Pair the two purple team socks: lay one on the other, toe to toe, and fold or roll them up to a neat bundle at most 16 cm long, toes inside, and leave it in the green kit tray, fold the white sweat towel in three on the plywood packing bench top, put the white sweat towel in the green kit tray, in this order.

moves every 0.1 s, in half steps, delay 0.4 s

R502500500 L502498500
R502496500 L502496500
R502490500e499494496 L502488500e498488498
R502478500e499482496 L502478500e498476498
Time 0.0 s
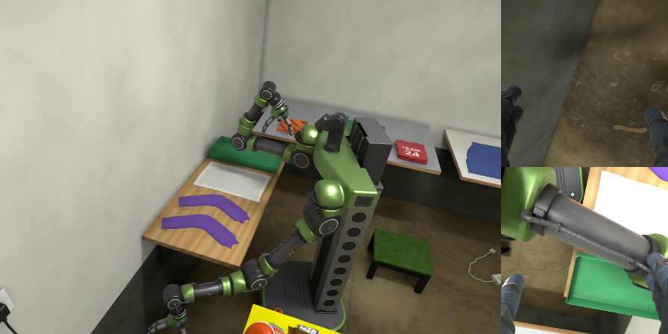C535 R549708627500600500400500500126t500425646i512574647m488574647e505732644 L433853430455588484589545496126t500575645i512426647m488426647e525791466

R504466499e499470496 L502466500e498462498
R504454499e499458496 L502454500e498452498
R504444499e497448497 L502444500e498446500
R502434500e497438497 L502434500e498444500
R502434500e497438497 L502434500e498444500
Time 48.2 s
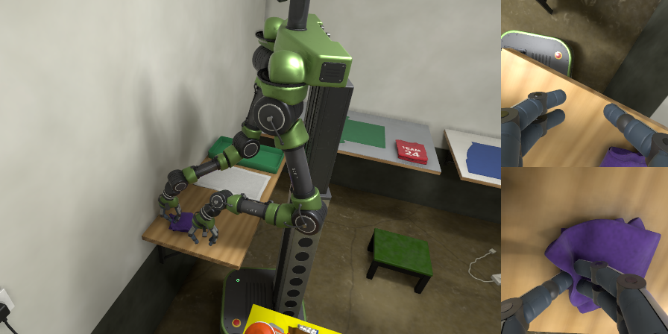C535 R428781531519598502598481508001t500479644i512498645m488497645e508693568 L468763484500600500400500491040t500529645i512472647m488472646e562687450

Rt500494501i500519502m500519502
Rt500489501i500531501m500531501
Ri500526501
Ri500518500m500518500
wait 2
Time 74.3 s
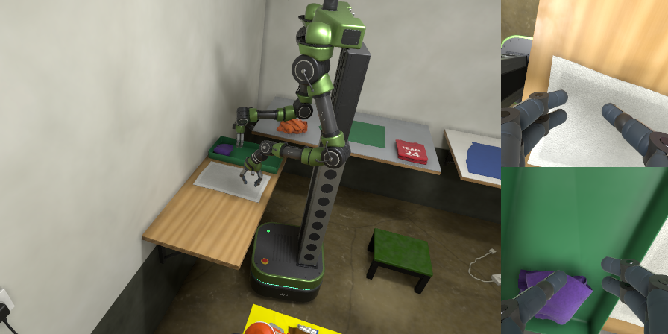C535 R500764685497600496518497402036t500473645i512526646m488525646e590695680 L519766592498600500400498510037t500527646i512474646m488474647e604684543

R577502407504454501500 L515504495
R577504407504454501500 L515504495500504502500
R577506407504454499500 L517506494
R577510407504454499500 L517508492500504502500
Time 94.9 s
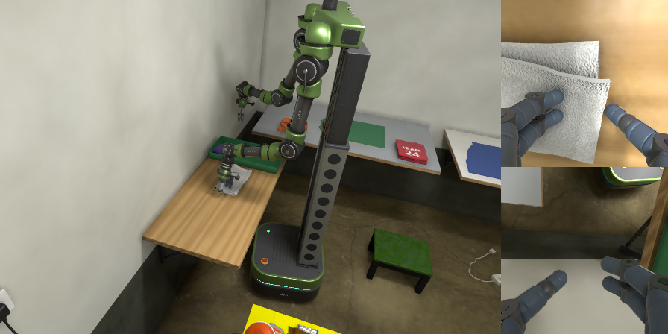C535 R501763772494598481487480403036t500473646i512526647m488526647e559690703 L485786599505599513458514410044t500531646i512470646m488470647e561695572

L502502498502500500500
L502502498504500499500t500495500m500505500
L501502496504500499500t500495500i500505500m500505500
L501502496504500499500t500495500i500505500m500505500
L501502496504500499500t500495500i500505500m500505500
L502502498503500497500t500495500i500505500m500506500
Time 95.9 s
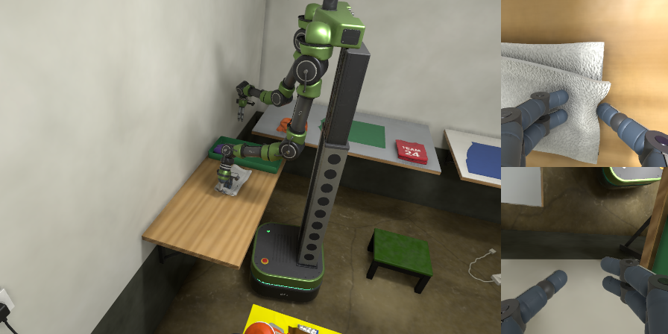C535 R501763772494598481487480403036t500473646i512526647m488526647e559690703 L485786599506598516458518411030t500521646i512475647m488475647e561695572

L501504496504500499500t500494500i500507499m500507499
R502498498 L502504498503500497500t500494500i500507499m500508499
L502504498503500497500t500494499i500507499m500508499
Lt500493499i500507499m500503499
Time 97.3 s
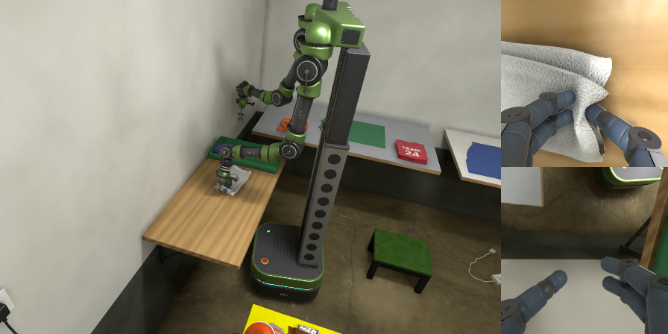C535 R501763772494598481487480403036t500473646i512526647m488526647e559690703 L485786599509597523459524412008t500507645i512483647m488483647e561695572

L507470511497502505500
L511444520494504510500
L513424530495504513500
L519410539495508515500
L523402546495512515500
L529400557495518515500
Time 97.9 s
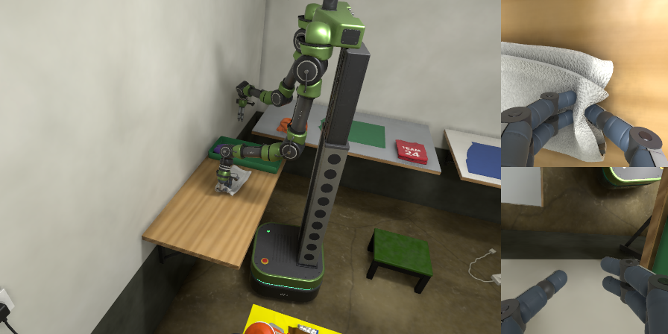C535 R501763772494598481487480403036t500473646i512526647m488526647e559690703 L485784600508597522458524412007t500507645i512484647m488484647e562696571

L535400564497522513500
L541402575499528513500
L547404580498534511500
L552404585498536511500
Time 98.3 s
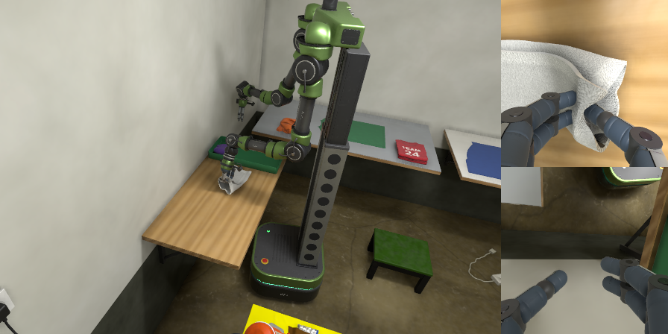C535 R501763772494598481487480403036t500473646i512526647m488526647e559690703 L487770606501598518453517413006t500508645i512485647m488484647e568696568

L552404587500538510500
L552404587500538510500
L556406586500540510500
L564412582498542511500
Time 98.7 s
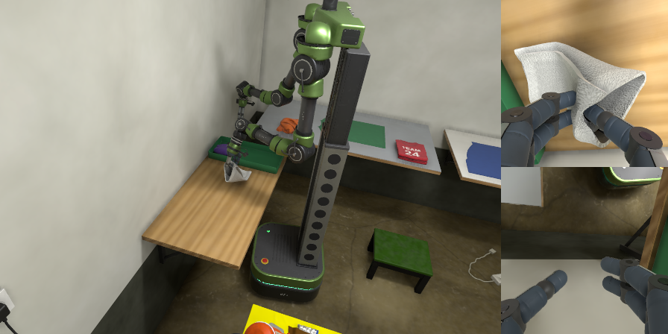C535 R501763772494598481487480403036t500473646i512526647m488526647e559690703 L493753618496599516439510421006t500508645i512485647m488485647e571695565

L575422578498544509500
L586432571497546507500
R502498498 L592442563499546504500
L599452556498546502500
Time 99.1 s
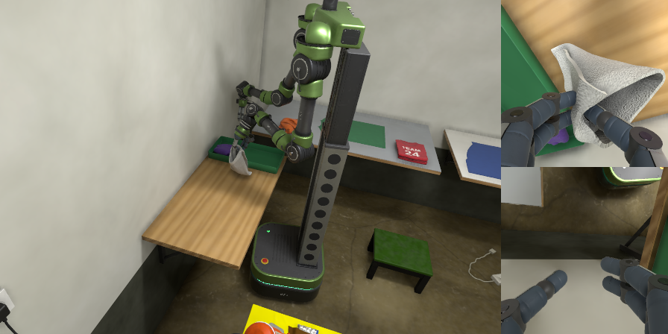C535 R501763772494598481487480403036t500473646i512526647m488526647e559690703 L502737633493598517423505437006t500507645i512485647m488485647e569696565

L600460551500548502500
L602462551500548500500
L602466551500548500500
L600474553498546500500
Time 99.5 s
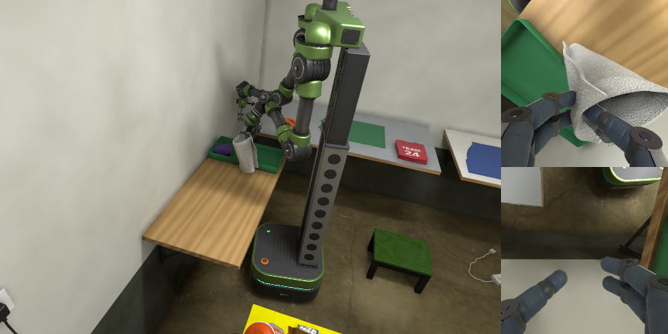C535 R501763772494598481487480403036t500473646i512526647m488526647e559690703 L515725646492598517409500459005t500507645i512485647m488485647e567696568

L600486553498546500500
L597506556498546498500
L593524557498546498500
L581544558497542497500
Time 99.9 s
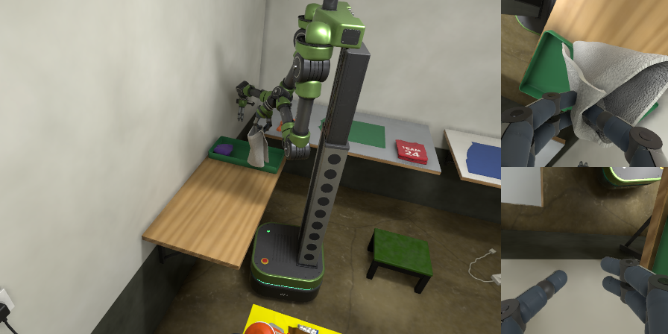C535 R501763772494598481487480403036t500473646i512526647m488526647e559690703 L532718655496598518401498486005t500507645i512485646m488485647e567696569

L559560554495538497500
L514572546496526499500
L469580536
L432580527499504506500
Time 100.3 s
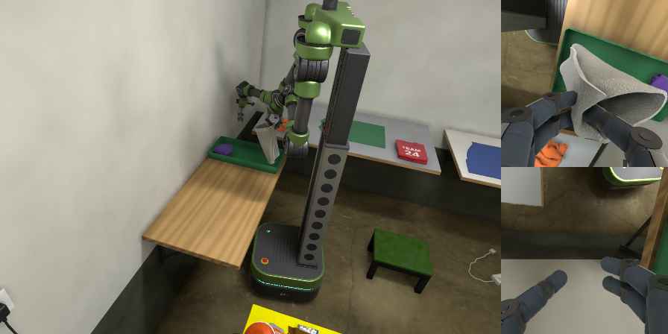C535 R501763772494598481487480403036t500473646i512526647m488526647e559690703 L549718665500599517401498513005t500507645i512485646m488485647e567696574

L414578528502500508500
L408574527503500512500
L406574527503500514500
L408578527504500516500
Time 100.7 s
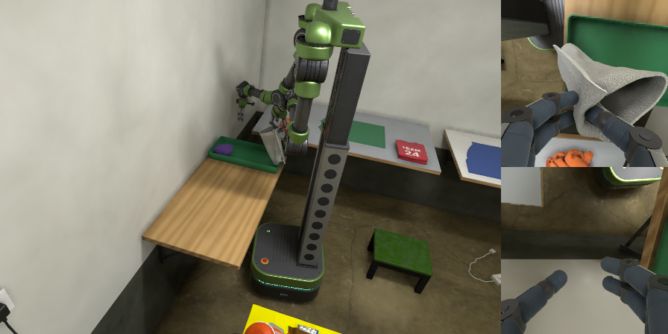C535 R501763772494598481487480403036t500473646i512526647m488526647e559690703 L554730674503599513405499530005t500507645i512485646m488485647e567695578

L410580528504498516500
L412584526505498515500
L415584525505498515500
L421584522507500515500
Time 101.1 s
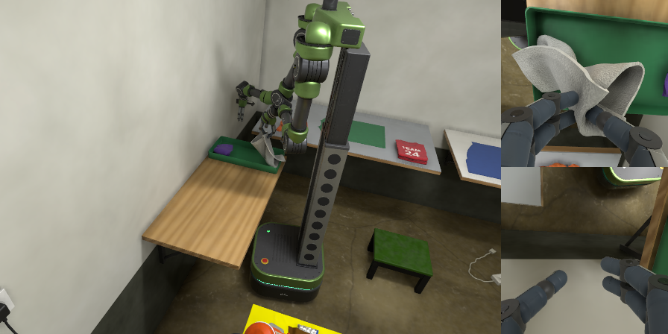C535 R500763772494598481487480403036t500473646i512526647m488526647e559690703 L538743679499599513405495530004t500507645i512486646m488485647e565695581

L429578520507500513500
L440572516507500513500
L448562514507500511500
L456556514507500511500
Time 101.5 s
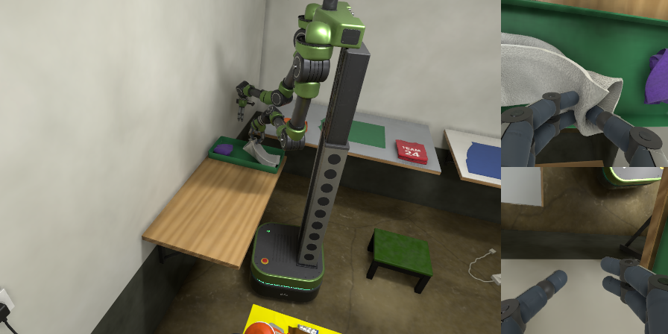C535 R501763772494598481487480403036t500473646i512526647m488526647e559690703 L523757684490598515405486529005t500507645i512486646m488486647e563694587

L459552511504500509500
L465546510504500509500
L473540506504500507500
L484526504
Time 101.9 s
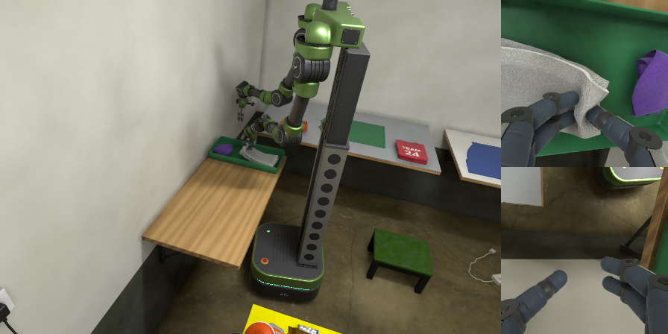C535 R500763772494598481487480403036t500473646i512526647m488526647e559690703 L511770688484597518407479529005t500507645i512486646m488486646e560692593

hold
hold
hold
hold
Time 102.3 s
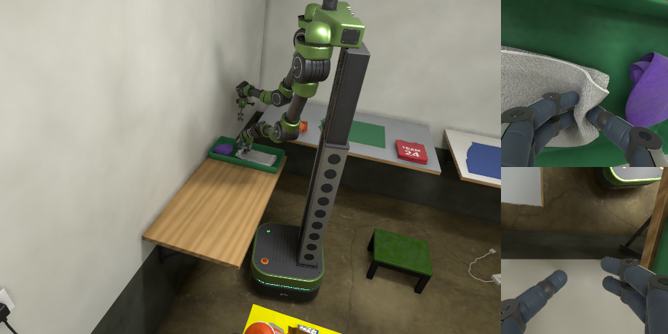C535 R501763772494598481487480403036t500473646i512526647m488526647e559690703 L505779690479596520408474528004t500507645i512486646m488486646e557690601

L500498498
Lt500495497i500504498m500504498
Lt500507500i500496500m500496500
Lt500519501i500487501m500487501
Lt500522501i500484501m500485501
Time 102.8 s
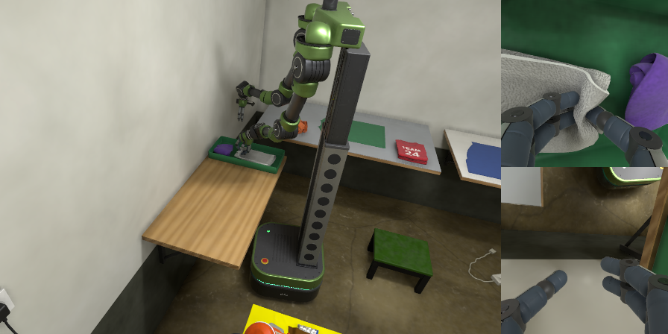C535 R501763772494598481487480403036t500473646i512526647m488526647e559690703 L504781690478595521408473528004t500507645i512486646m488486646e556689602

Lt500518500i500487500m500487500
Lt500509500i500493500m500493500
Lt500503500
Lm500499500
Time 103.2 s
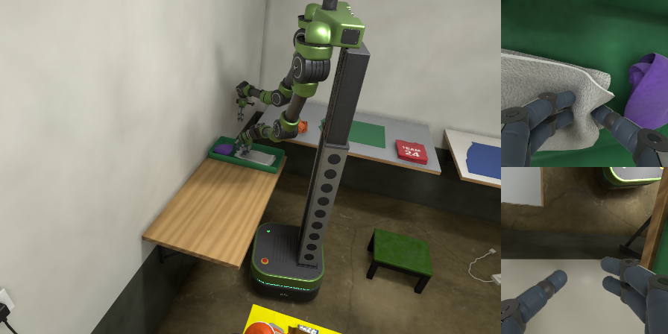C535 R500763772494598481487480403036t500473646i512526647m488526647e559690703 L503781690478595521408473528024t500519646i512479646m488479647e556689602

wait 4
L501498496
Li500498501
hold
Li500498500
hold
L502498498
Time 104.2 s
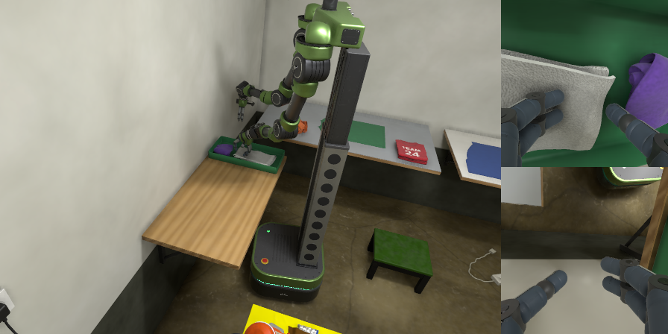C535 R501763772494598481487480403036t500473646i512526647m488526647e559690703 L503781690478595521408473528045t500532646i512470646m488470647e556689602

Rt500496500i500504500m500504500 L502496498t500504500i500495500m500496500
Rt500488500i500513500m500512500 L502484498t500512500i500485500m500488500
Rt500480500i500520500m500520500 L499468496t500517500i500478499m500483500
Rt500483500i500518500m500517500 L497448488500498500500i500480499
Rm500511500 L495432477500498498500i500493500
L496426454498496492500i500502500
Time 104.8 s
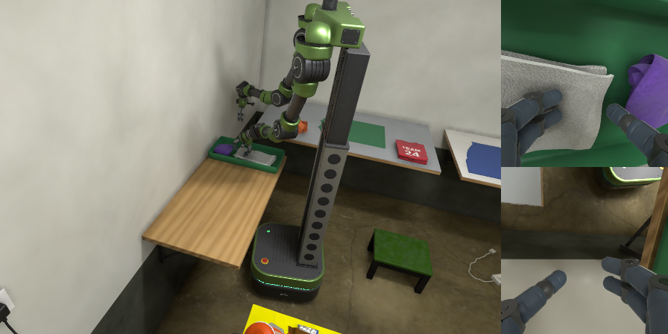C535 R501763772494598481487480403040t500470646i512528647m488528647e559690703 L503780690478595521408473528050t500534646i512467647m488468647e556689602

L496428429495494489500
L497442404495492485500
L498454390494490483500
L500462381492490483500
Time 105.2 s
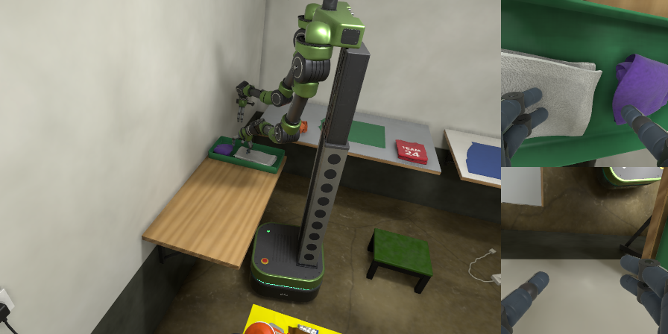C535 R501763772494598480487480403077t500452646i512547647m488547647e559690703 L503772688479595521408473527082t500549646i512448646m488453647e557691597

L499464377492488481500
L499466377490488482500
L499468377492488481500
L499470387492490483500
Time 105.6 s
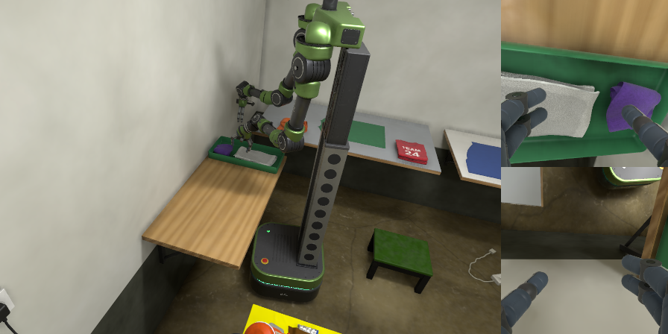C535 R501763772494598480487480403079t500452646i512548647m488548647e559690703 L502762672486598517404483523081t500549646i512451646m488452647e561695583

L500474400493492485500
L501478422493494489500
L501484442494496493500
L501490467
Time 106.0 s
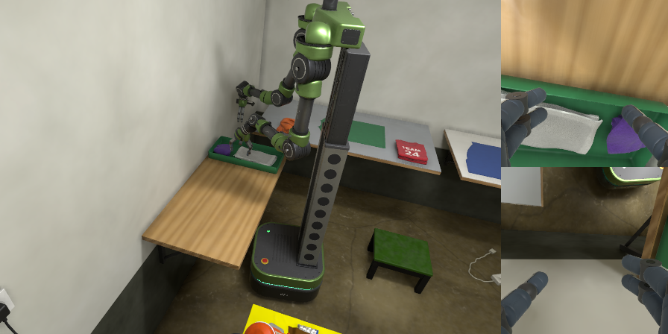C535 R501763772494598480487480403079t500452646i512548647m488548647e559690703 L502756652496599512402494517081t500549646i512451646m488452647e566696570

L502496483498498498500
hold
hold
hold
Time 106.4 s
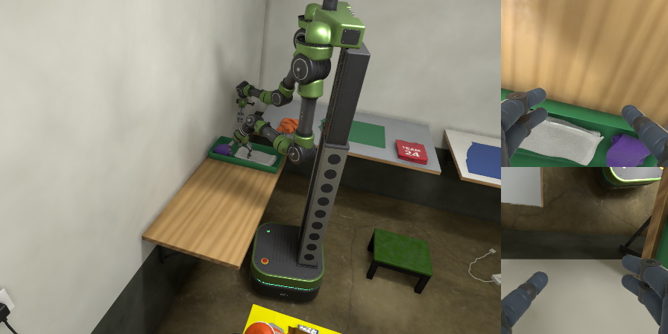C535 R501763772494598481487480403079t500452646i512548647m488548647e559690703 L502753639502600509401501514081t500549646i512451646m488452647e571695563

hold
hold
hold
hold
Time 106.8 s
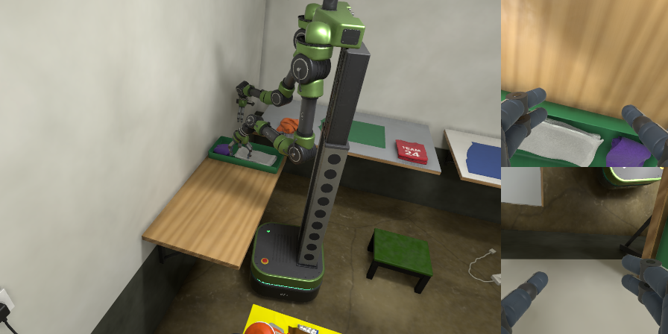C535 R500763772494598481487480403079t500452646i512548647m488548647e559690703 L502753638503600508401502513081t500549646i512451646m488452647e572695563

hold
hold
hold
hold
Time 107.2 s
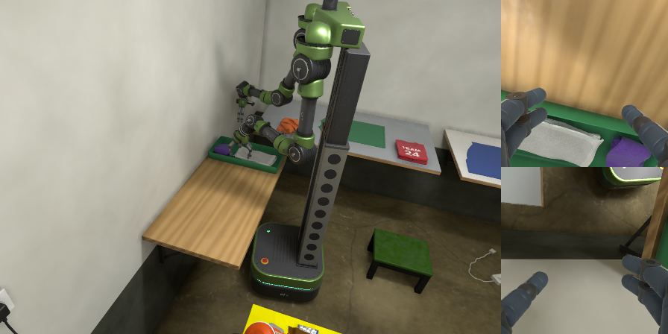C535 R501763772494598481487480403079t500452646i512548647m488548647e559690703 L502753638503600508401501513081t500549646i512451646m488452647e572695563

hold
hold
hold
hold
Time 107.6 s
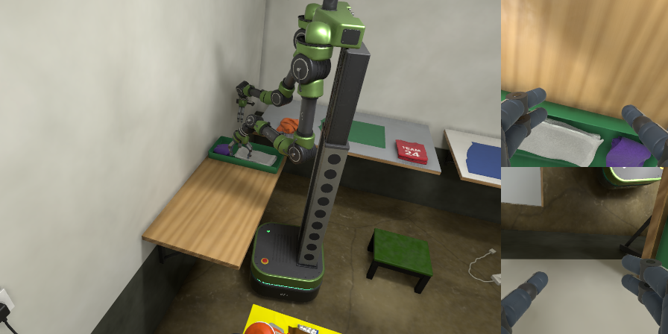C535 R501763772494598481487480403079t500452646i512548647m488548647e559690703 L502753638503600508401501513081t500549646i512451646m488452647e572695563

done
